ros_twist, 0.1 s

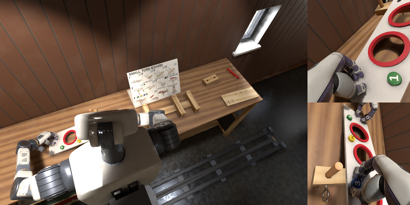R 420 40 141, 2 -31 -95, 60 77 -24, 17, tips 15 29 124, 24 61 125, 6 62 125, -10 43 56, -22 42 51. L 528 341 40, -3 -30 -95, -80 58 -15, 14, tips 16 -33 125, 21 -61 125, 4 -62 125, -12 -62 121, -27 -64 109. Base. Camera -194 0 1362, 48 -27 -84, -41 -91 6

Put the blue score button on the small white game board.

right_twist: {linear: {x: 0.000, y: 0.000, z: 0.000}, angular: {x: 0.00, y: 0.00, z: 0.00}}
right_gripper: {position: 0.003}
right_thumb: {thumb_x: -0.006, thumb_y: -0.059, thumb_z: 0.019}
right_index: {index_x: 0.000, index_y: 0.036, index_z: 0.014}
right_middle: {middle_x: 0.002, middle_y: 0.034, middle_z: 0.009}
right_ring: {ring_x: 0.000, ring_y: 0.000, ring_z: 0.000}
right_little: {little_x: 0.000, little_y: 0.000, little_z: 0.000}
left_twist: {linear: {x: 0.000, y: 0.000, z: 0.000}, angular: {x: 0.00, y: 0.00, z: 0.00}}
left_gripper: {position: 0.015}
left_thumb: {thumb_x: -0.011, thumb_y: 0.004, thumb_z: -0.011}
left_index: {index_x: 0.000, index_y: 0.000, index_z: 0.000}
left_middle: {middle_x: 0.000, middle_y: 0.000, middle_z: 0.000}
left_ring: {ring_x: 0.000, ring_y: 0.000, ring_z: 0.000}
left_little: {little_x: 0.000, little_y: 0.000, little_z: 0.000}
cmd_vel: {linear: {x: 0.000, y: 0.000}, angular: {z: 0.00}}
